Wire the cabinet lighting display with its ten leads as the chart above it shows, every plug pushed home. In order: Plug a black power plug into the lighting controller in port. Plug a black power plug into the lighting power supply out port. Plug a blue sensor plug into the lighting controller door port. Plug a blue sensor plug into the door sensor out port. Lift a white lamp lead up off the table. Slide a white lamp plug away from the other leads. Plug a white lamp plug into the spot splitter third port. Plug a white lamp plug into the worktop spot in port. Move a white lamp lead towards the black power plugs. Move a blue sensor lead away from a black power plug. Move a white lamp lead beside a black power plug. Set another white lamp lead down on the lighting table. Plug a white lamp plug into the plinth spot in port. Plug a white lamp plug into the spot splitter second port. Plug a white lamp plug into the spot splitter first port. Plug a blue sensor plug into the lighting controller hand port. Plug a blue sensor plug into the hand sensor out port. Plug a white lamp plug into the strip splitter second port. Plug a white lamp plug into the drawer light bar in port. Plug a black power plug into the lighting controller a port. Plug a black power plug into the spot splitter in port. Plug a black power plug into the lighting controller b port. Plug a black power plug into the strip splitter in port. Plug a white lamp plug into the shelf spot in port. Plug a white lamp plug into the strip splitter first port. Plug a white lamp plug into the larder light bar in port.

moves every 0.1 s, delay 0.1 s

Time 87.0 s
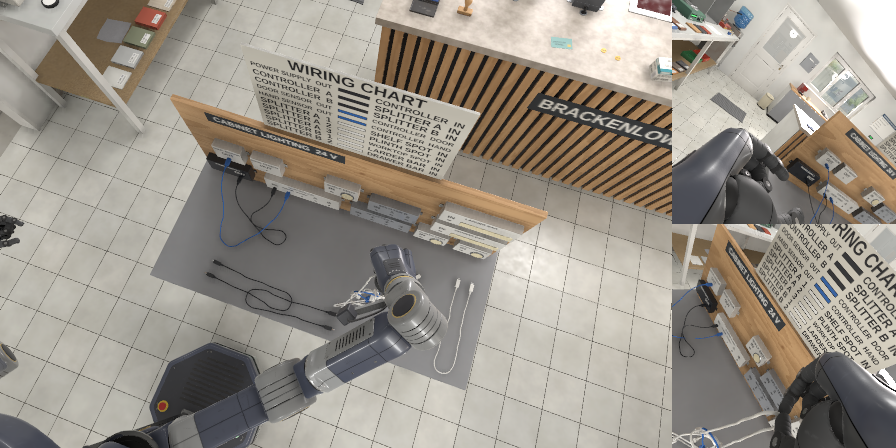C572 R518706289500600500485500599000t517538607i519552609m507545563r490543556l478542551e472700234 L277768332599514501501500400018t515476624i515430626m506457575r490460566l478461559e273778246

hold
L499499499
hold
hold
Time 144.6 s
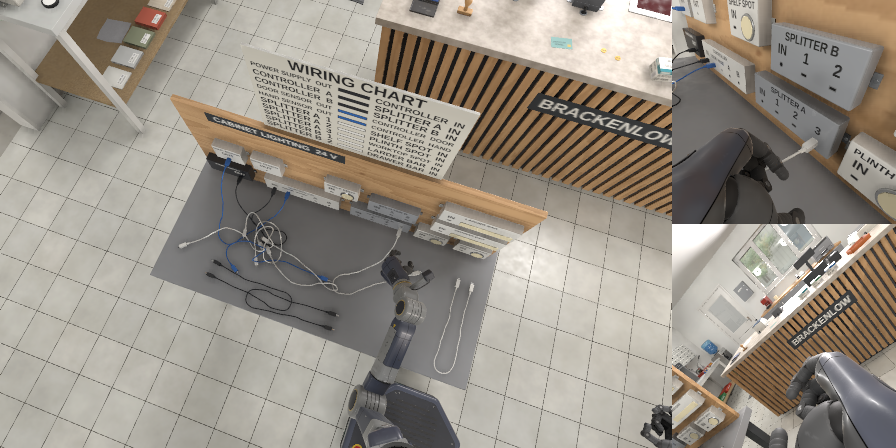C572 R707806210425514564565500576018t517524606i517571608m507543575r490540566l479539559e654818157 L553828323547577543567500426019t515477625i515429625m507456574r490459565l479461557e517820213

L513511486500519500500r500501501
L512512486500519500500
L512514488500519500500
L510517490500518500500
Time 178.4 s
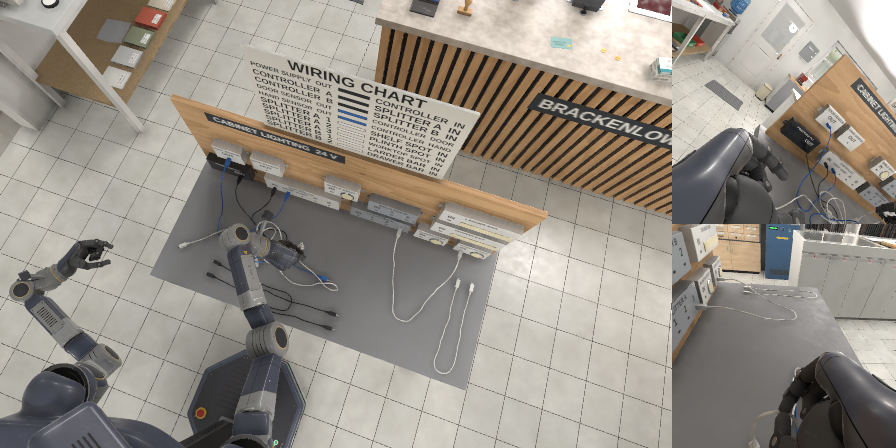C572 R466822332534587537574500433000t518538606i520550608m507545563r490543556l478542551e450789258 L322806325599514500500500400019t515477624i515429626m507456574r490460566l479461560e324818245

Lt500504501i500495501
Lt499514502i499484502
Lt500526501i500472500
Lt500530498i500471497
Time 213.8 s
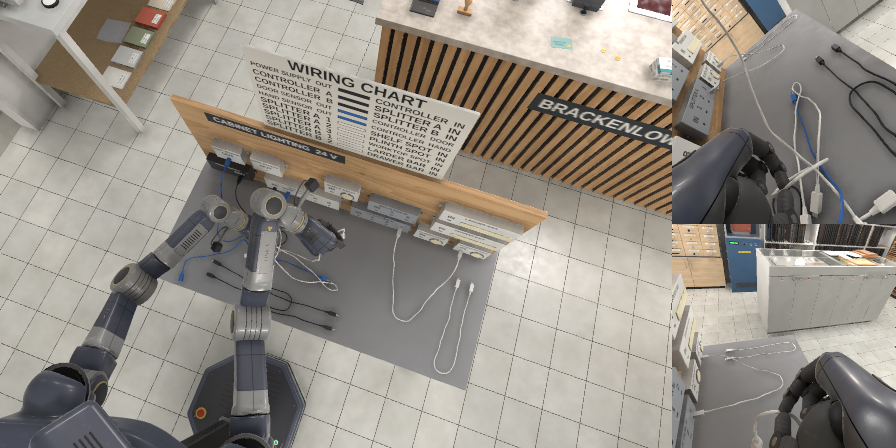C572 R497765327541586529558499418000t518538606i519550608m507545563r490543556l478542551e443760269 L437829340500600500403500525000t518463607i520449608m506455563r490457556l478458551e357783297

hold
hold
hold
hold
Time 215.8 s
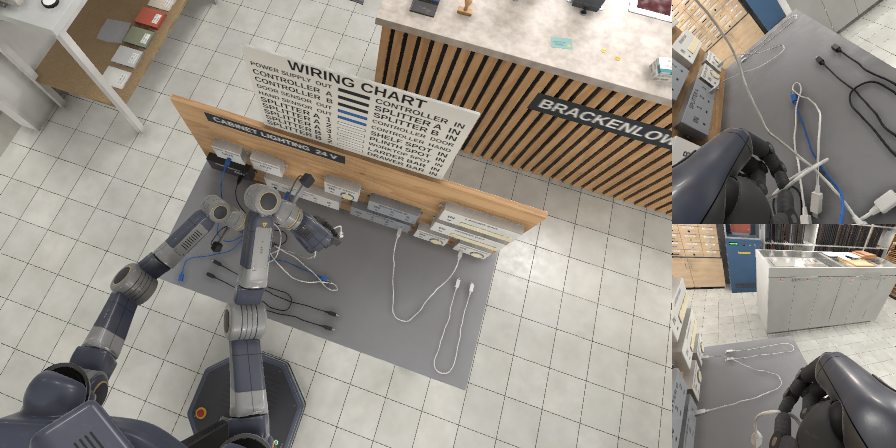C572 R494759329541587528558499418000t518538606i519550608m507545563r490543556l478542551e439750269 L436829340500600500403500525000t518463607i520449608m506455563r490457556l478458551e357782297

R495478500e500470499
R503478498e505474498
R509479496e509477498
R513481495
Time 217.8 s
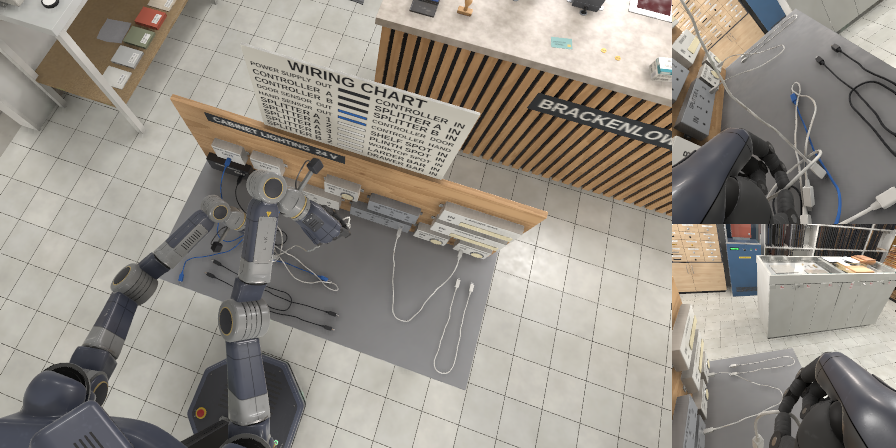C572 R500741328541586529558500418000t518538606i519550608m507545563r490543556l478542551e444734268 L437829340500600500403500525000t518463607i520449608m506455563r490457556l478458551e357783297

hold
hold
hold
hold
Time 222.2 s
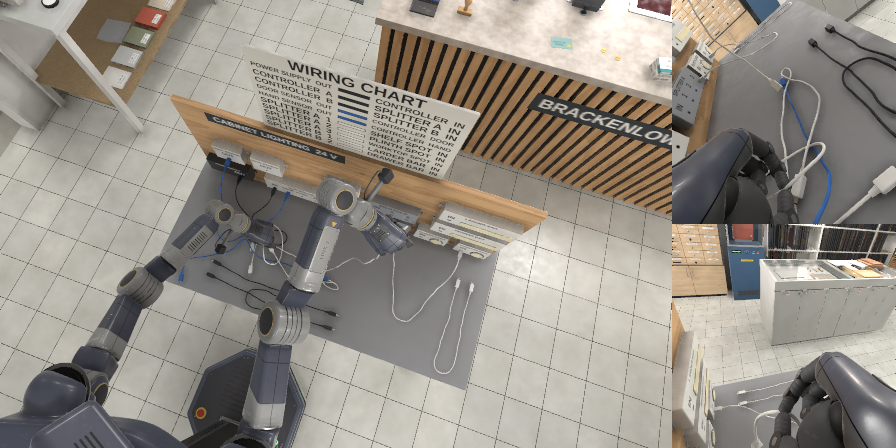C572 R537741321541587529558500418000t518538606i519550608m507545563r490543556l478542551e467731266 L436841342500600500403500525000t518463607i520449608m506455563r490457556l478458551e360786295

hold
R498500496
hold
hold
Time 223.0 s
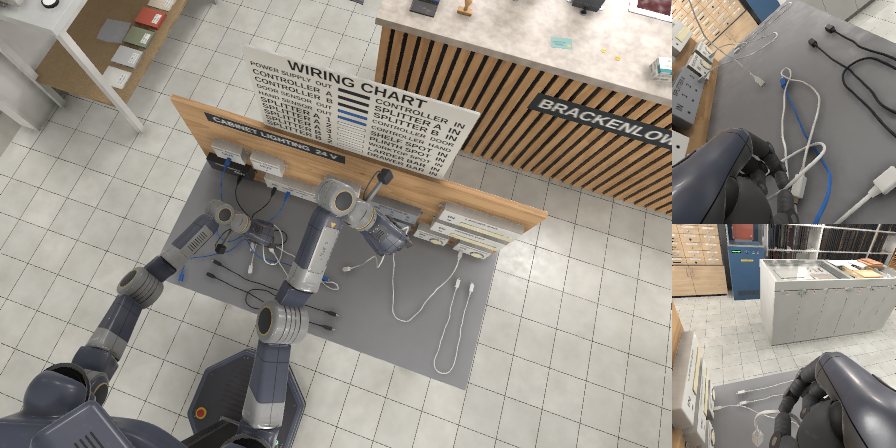C572 R536741321541587529558500418000t518538606i519550608m507545563r490543556l478542551e466732266 L436841342500600500403500525000t518463607i520449608m506455563r490457556l478458551e360786295

hold
hold
hold
hold
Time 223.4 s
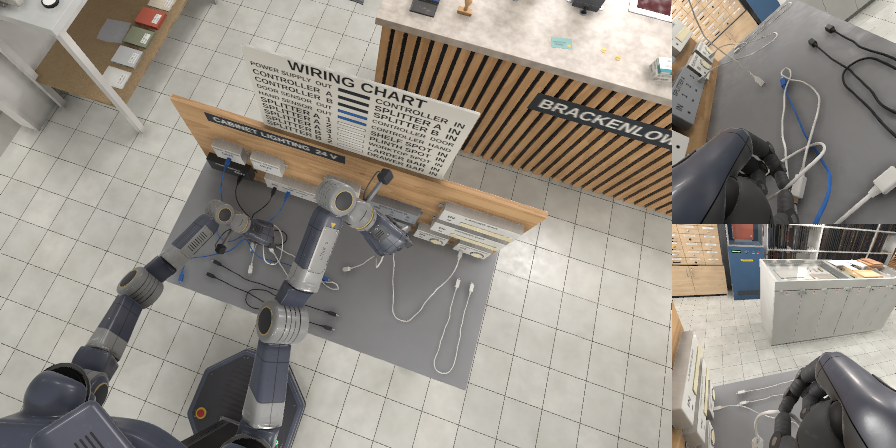C572 R536741321541587529558500418000t518538606i519550608m507545563r490543556l478542551e466732266 L436841342500600500403500525000t518463607i520449608m506455563r490457556l478458551e360786295

hold
hold
hold
hold
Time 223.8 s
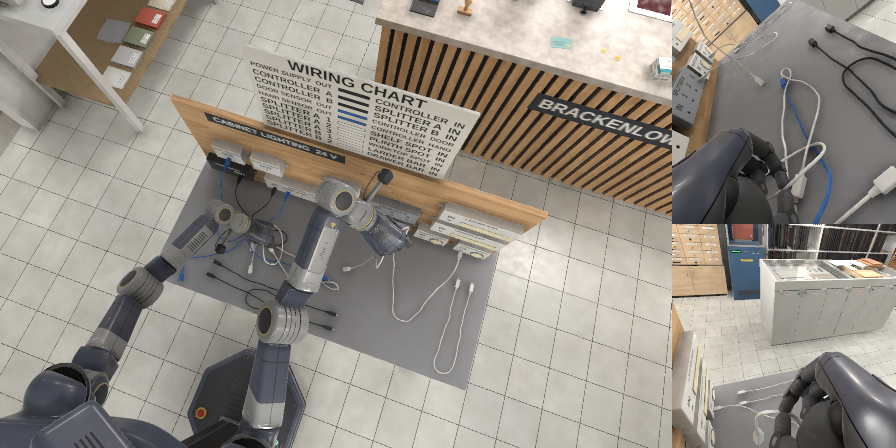C572 R536741321541587529558500418000t518538606i519550608m507545563r490543556l478542551e466732266 L436841342500600500403500525000t518463607i520449608m506455563r490457556l478458551e360786295

hold
hold
hold
hold
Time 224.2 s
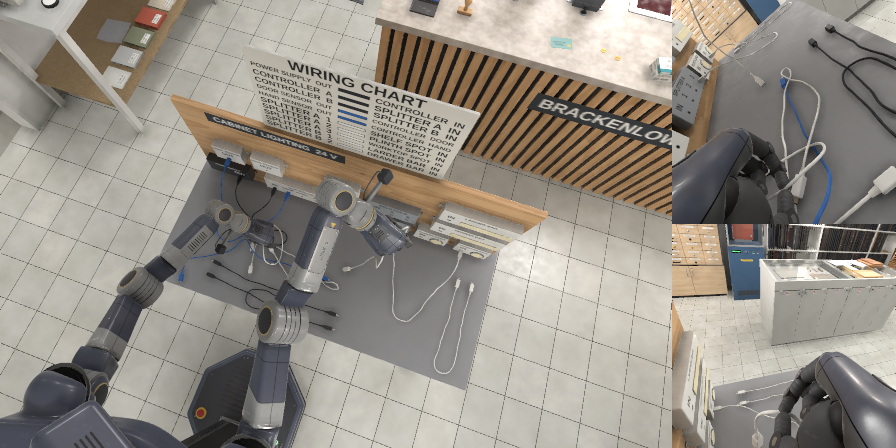C572 R536741321541587529558500418000t518538606i519550608m507545563r490543556l478542551e466732266 L436841342500600500403500525000t518463607i520449608m506455563r490457556l478458551e360786295

hold
hold
hold
hold
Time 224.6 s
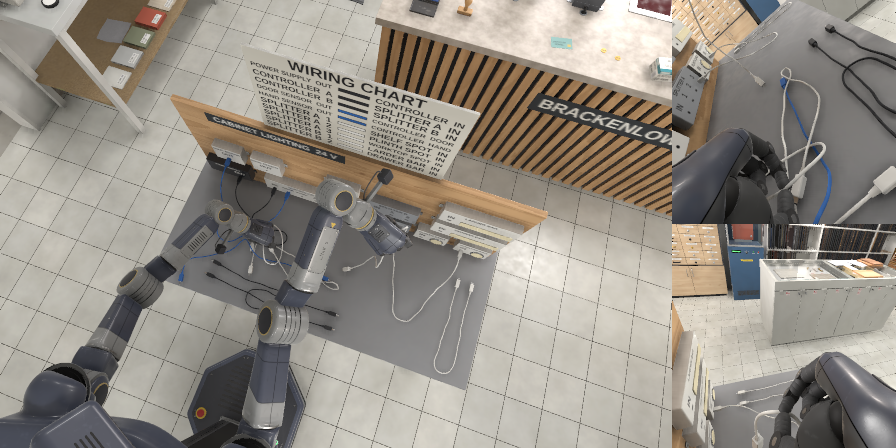C572 R536741321541587529558500418000t518538606i519550608m507545563r490543556l478542551e466732266 L436841342500600500403500525000t518463607i520449608m506455563r490457556l478458551e360786295

hold
hold
hold
R497505491e487515505
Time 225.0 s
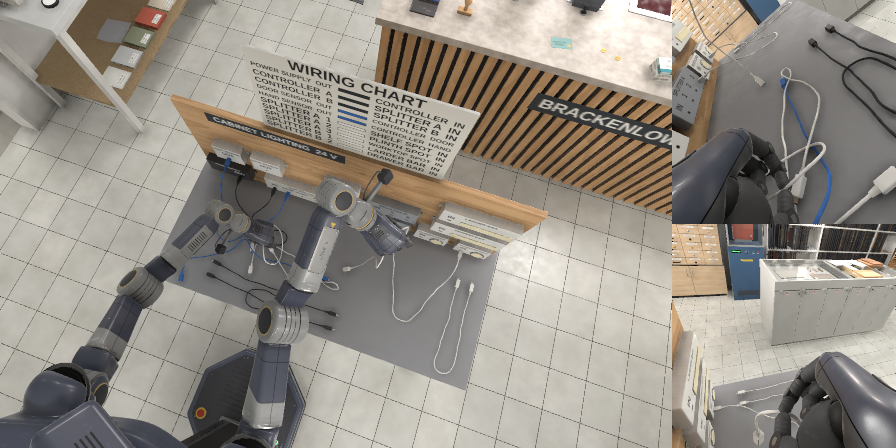C572 R536741321541587529558500418000t518538606i519550608m507545563r490543556l478542551e466732266 L436841342500600500403500525000t518463607i520449608m506455563r490457556l478458551e360786295

R496511483e476529510
R494515479
R492519473500499500500
R492524467
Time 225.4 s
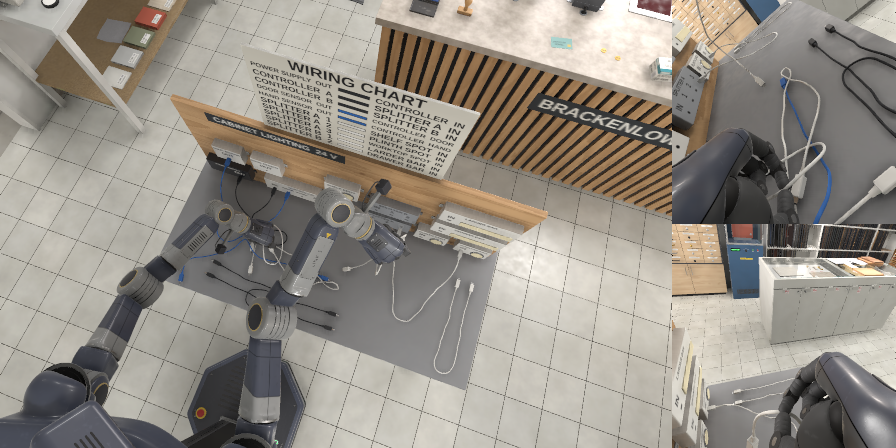C572 R535746314541587529558500419000t518538606i519550608m507545563r490543556l478542551e454747270 L436841342500600500403500525000t518463607i520449608m506455563r490457556l478458551e360786295

R493529464500499500500
R495532465
R496536467499500500500e481539492
R497538470499499500500e483536490 L500500499
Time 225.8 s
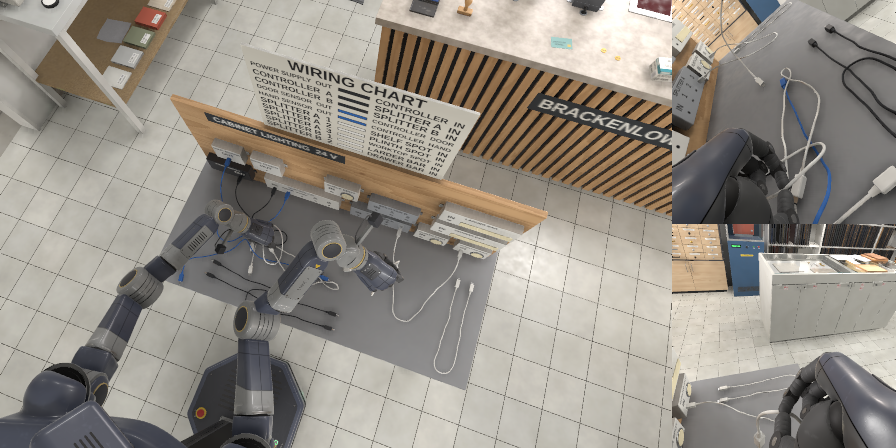C572 R532759300540586531560501420000t518538606i519550608m507545563r490543556l478542551e444766268 L436841342500600500403500525000t518463607i520449608m506455563r490457556l478458551e360786295

R499539472e486537487
R501540472500499500500e490535486
R502541474
R503541475500499500500
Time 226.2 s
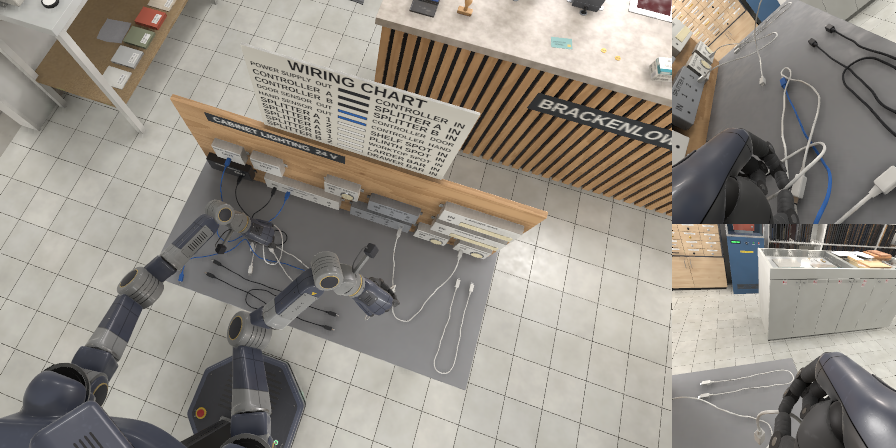C572 R532777288539586531561500421000t518538606i519550608m507545563r490543556l478542551e438782262 L436842342500600500403500525000t518463607i520449608m506455563r490457556l478458551e361786295

R505541475
R507541476500499500500
R510541478e498526481
R512541479500499500500e500523481
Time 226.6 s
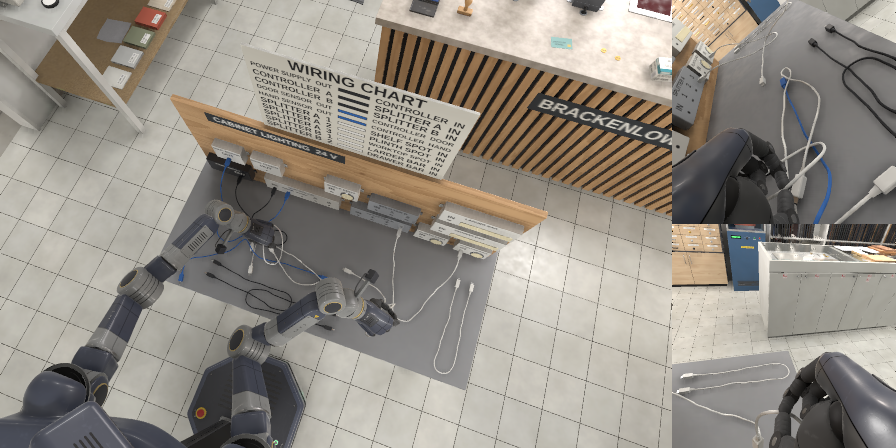C572 R534796278539586532563500422000t518538606i519550608m507545563r490543556l478542551e436795253 L436842342500600500403500525000t518463607i520449608m506455563r490457556l478458551e361786295

R514541480e502522481
R515540480500499500500
R517540481
R518541482500499500500
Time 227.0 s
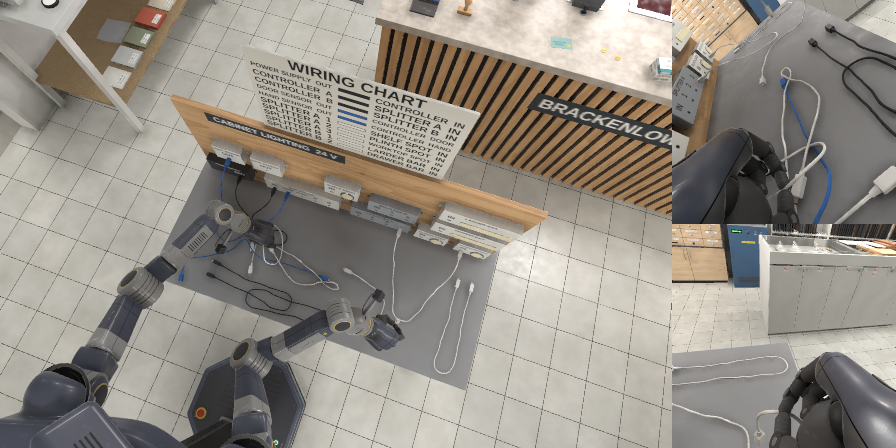C572 R541814269539586532564500423000t518538606i519550608m507545563r490543556l478542551e438805244 L436842342500600500403500525000t518463607i520449608m506455563r490457556l478458551e361785295

R518541483500498500500
R518540484
R518541485500499500500
R518541487500499500500e509507491
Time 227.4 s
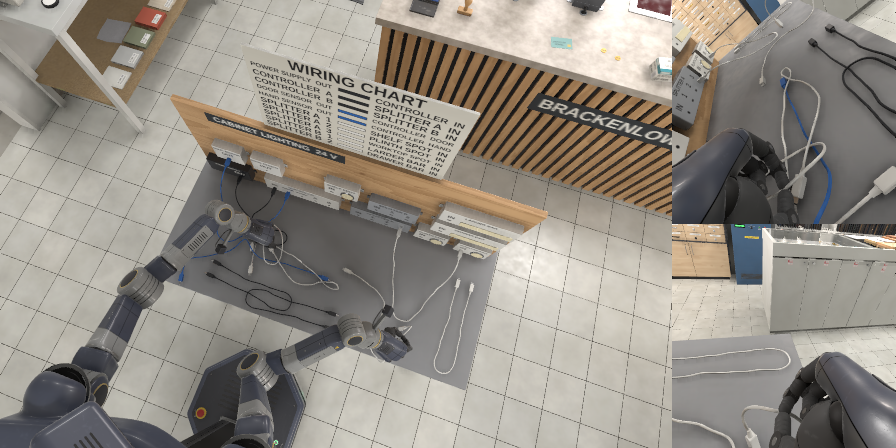C572 R549833262538587533566500425000t518538606i519550608m507545563r490543556l478542551e442811236 L436841342500600500403500525000t518463607i520449608m506455563r490457556l478458551e361785295

R517536490500499500500
R515530492
R511523494500499500500
R507516496
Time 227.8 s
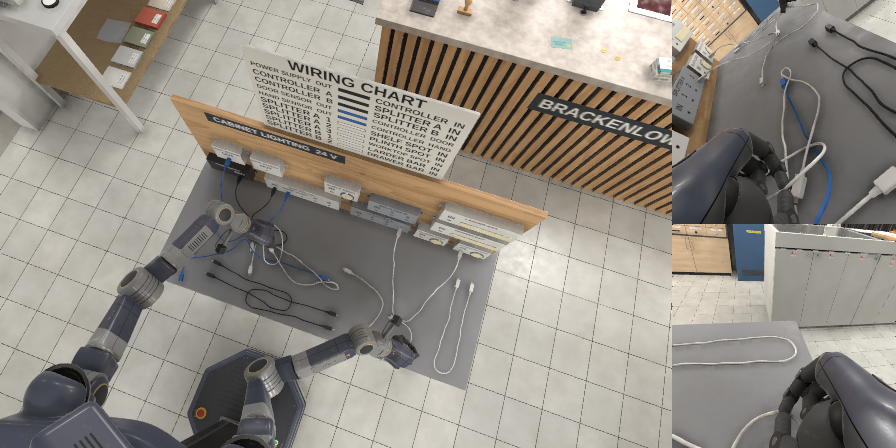C572 R557848258537587533567500425000t518538606i519550608m507545563r490543556l478542551e446813234 L436842342500600500403500525000t518463607i520449608m506455563r490457556l478458551e361785295

R503508497t500503498i500499498m500500502r500499502l500499501
Rt500496499i499508499m500500504r500498506l501498505
Rt499491502i498514500m500498508r500497507l500499506
Rt499490501i498514501m499499509r500499507l501498507
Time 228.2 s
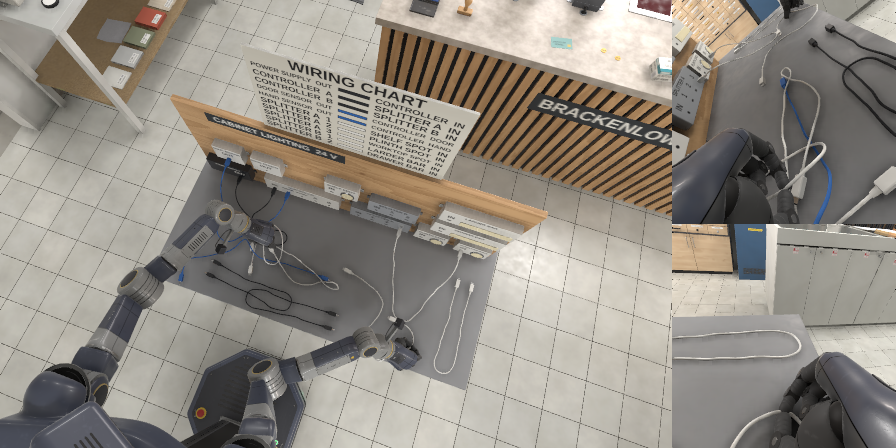C572 R558852258537587534567500426000t518537605i519554607m507545566r490541559l478540553e447813234 L436842342500600500403500525000t518463607i520449608m506455563r490457556l478458551e361785295

Rt500493501
Rt500498499i500503500m500500502r500501503
Rm500500502r500500502l500500501
Ri500499500m500500501
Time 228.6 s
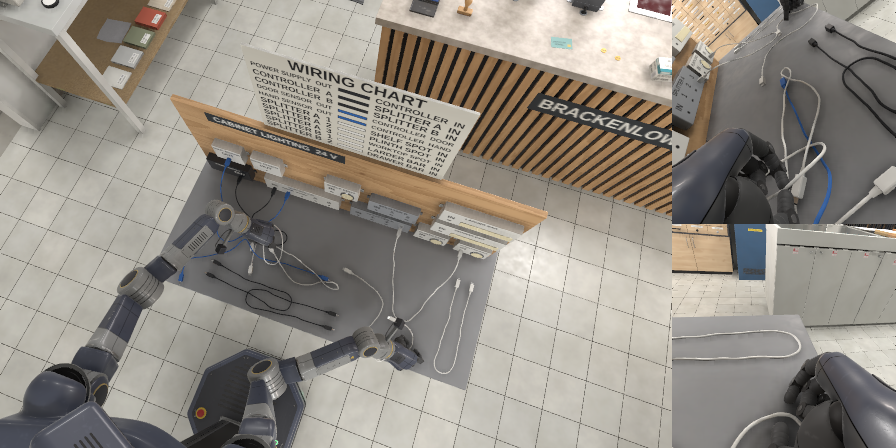C572 R558851258537587534567500426010t517529606i518565608m506543574r490540566l479539559e447813234 L436842342500600500403500525000t518463607i520449608m506455563r490457556l478458551e361785295

hold
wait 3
R500499501
R500498501
hold
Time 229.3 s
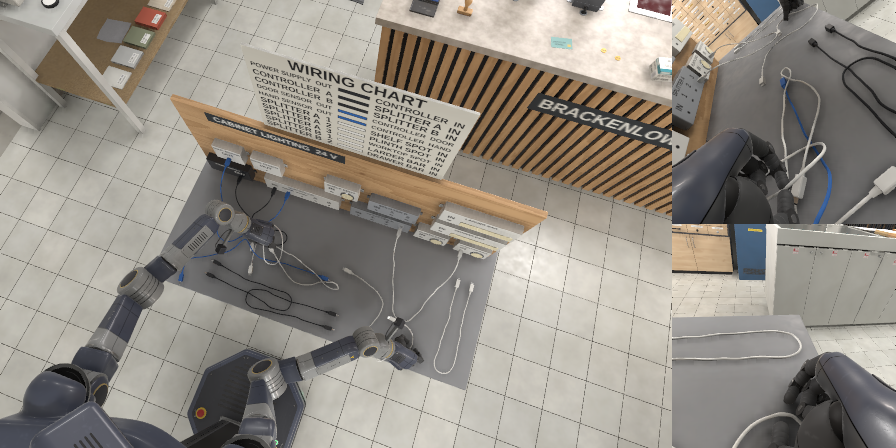C572 R558851258537587533567500426010t517529606i517565608m506543574r490540566l479539559e447813234 L436842342500600500403500525000t518463607i520449608m506455563r490457556l478458551e361785295

hold
hold
hold
R498488498t500499500i500501500
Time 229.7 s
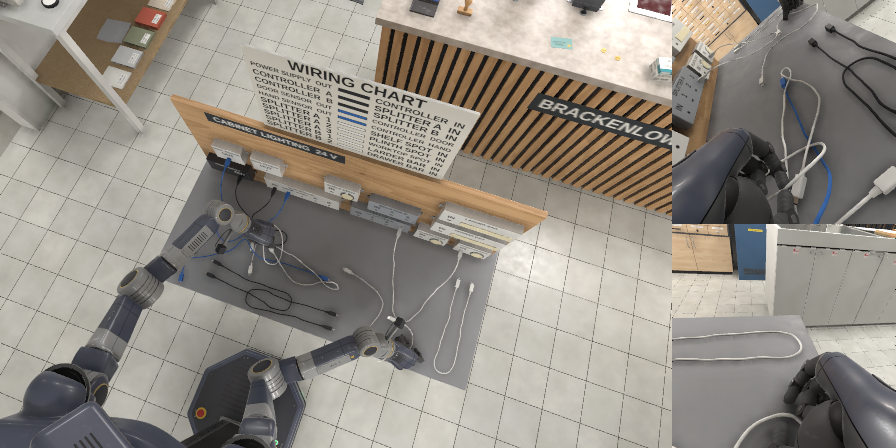C572 R558851258537587534567500426010t517529606i517565608m506543574r490540566l479539559e447813234 L436842342500600500403500525000t518463607i520449608m506455563r490457556l478458551e361785295

R497477497500499499500
R496473497501496498500
R495474496503492497500
R495479495505488496500
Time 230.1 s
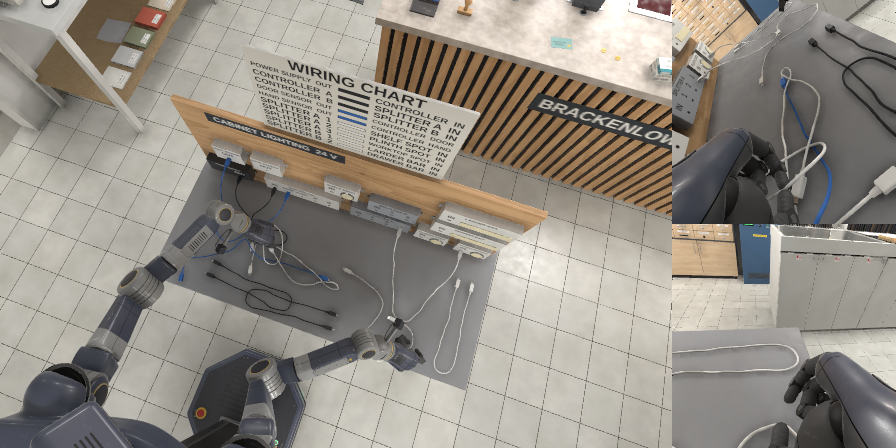C572 R557841257537585538572500430011t517528606i518566608m506543574r490540566l479539559e445814232 L436842342500600500403500525000t518463607i520449608m506455563r490457556l478458551e361785295

R495484494506485495500
R494486495507484495500
R494486495508483495500
R493487495508483496500
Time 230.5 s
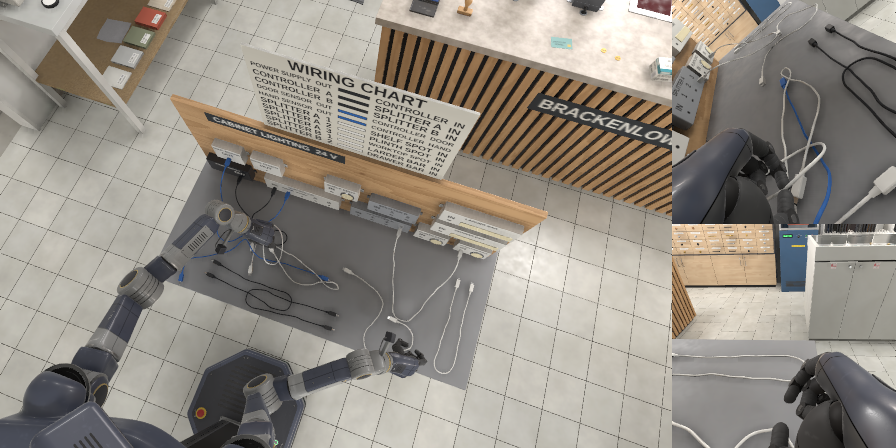C572 R554834256532578554586500449011t517528606i518566608m506543574r490540566l479539559e443820219 L436842342500600500403500525000t518463607i520449608m506455563r490457556l478458551e361785295

R492487495508484496500
R491488496509483496500
R491488496509483497500
R492488495509483498500
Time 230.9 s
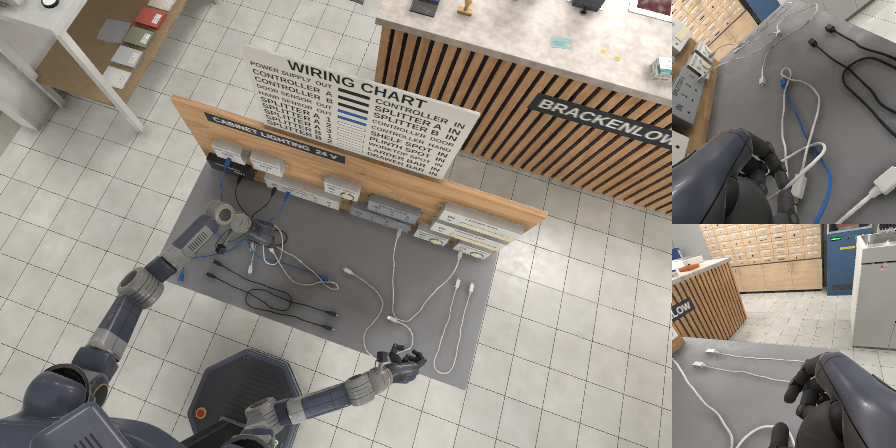C572 R551828255521569570596500472011t517528606i518566608m506543574r490540566l479539559e445823205 L436841342500600500403500525000t518463607i520449608m506455563r490457556l478458551e361785295

R491489495509483499500 L499499499
R491489496509484499500
R491489496509484499500
R491489496510483500500
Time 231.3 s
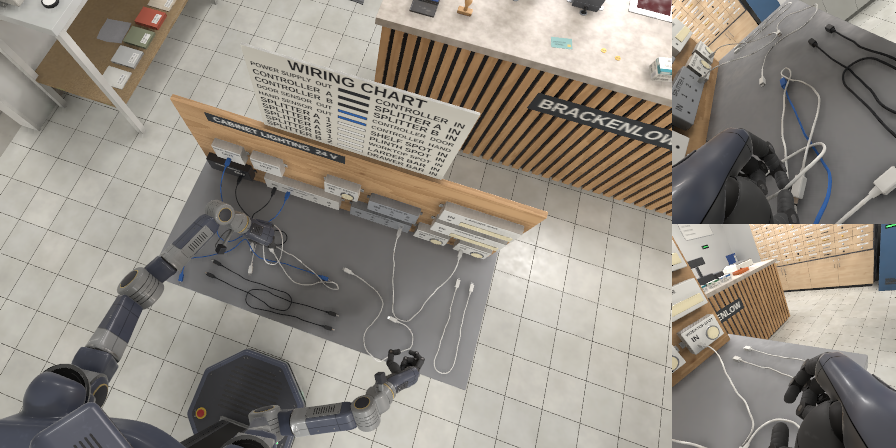C572 R546823254503559581600500497011t517528606i518566608m506543574r490540566l479539559e447823204 L436841342500600500403500525000t518463607i520449608m506455563r490457556l478458551e361785295

R491489497510483501500
R491489497509483501500
R491489497509483501500
R492489497509483502500
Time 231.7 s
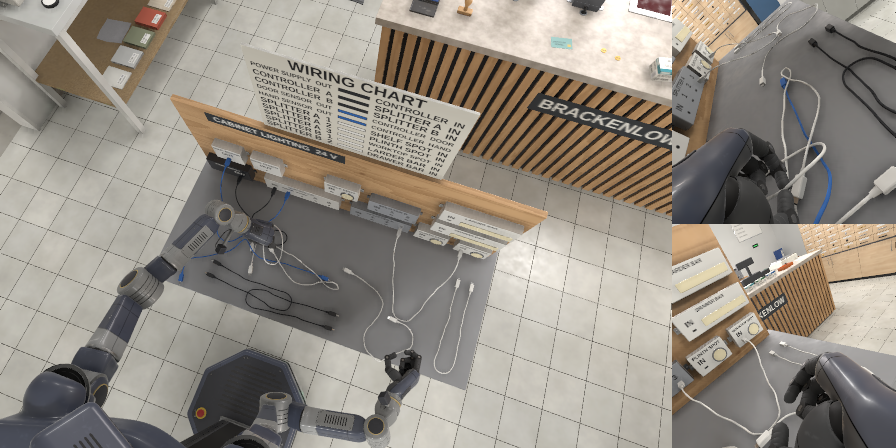C572 R542819253480547586598500522011t517528606i518566608m506543574r490540566l479539559e455821214 L436841342500600500403500525000t518463607i520449608m506455563r490457556l478458551e361785295

R492489497508483503500
R491489496508484503500
R490490497508484503500
R491490497507483504500
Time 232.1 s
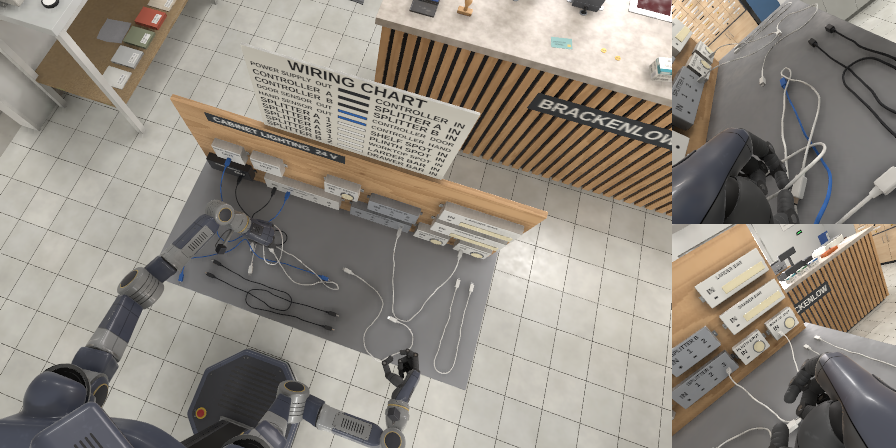C572 R538814252457534584589500545011t517528606i518566608m506543574r490540566l479539559e466818220 L436841342500600500403500525000t518463607i520449608m506455563r490457556l478458551e361785295

R491489498507483505500e526493499
R491489498507483505500e521496491
R491490498507483505500e519497489
R491490498506484506500e517497487
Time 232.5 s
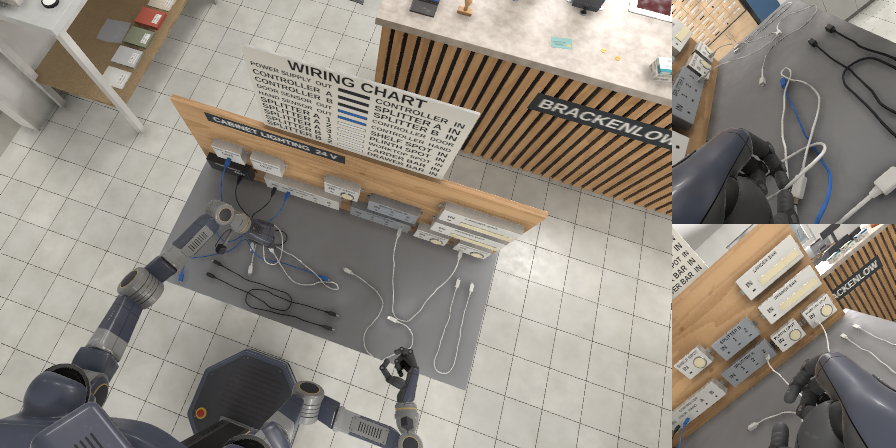C572 R533809251435522573574500567011t517528606i518566608m506543574r490540566l479539559e476815217 L436841342500600500403500525000t518463607i520449608m506455563r490457556l478458551e361785295

R491490499506485506500e513500481
R493494499504491504500e507501484
R497498499501497502500
hold
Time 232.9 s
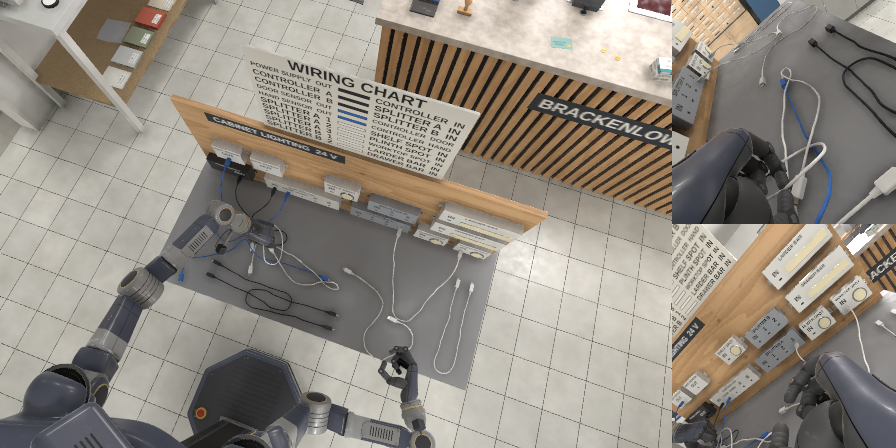C572 R531806250424514563564500577011t517528606i518566608m506543574r490540566l479539559e480815212 L436841342500600500403500525000t518463607i520449608m506455563r490457556l478458551e361785295

R498499500
L499498499
L500490500
R499499499 L501481501
